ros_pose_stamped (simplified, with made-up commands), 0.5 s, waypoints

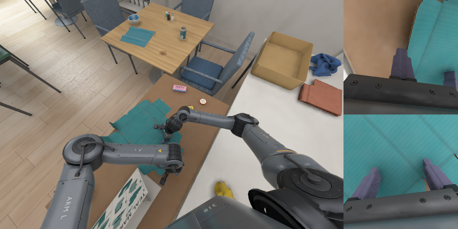R 426 -50 19, 11 41 -91, 97 -26 0, 86. L 218 -37 56, -1 0 -100, 94 34 -1, 0. Base. Camera 214 -26 809, 38 -18 -91, -42 -91 0
right_pose: {position: {x: 0.4255, y: -0.0501, z: 0.0194}, orientation: {x: -0.774, y: -0.596, z: -0.171, w: 0.131}}
right_gripper: {position: 0.0859}
left_pose: {position: {x: 0.2180, y: -0.0367, z: 0.0562}, orientation: {x: -0.573, y: -0.819, z: 0.006, w: 0.004}}
left_gripper: {position: 0.0000}
base: {forward: 0.0000, left: 0.0000, turn_left: 0.000}

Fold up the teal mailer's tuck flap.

right_pose: {position: {x: 0.4214, y: -0.0512, z: 0.0115}, orientation: {x: -0.772, y: -0.599, z: -0.168, w: 0.129}}
right_gripper: {position: 0.0861}
left_pose: {position: {x: 0.2670, y: -0.0188, z: 0.0597}, orientation: {x: -0.573, y: -0.820, z: 0.000, w: -0.001}}
left_gripper: {position: 0.0003}
base: {forward: 0.0002, left: 0.0000, turn_left: 0.000}
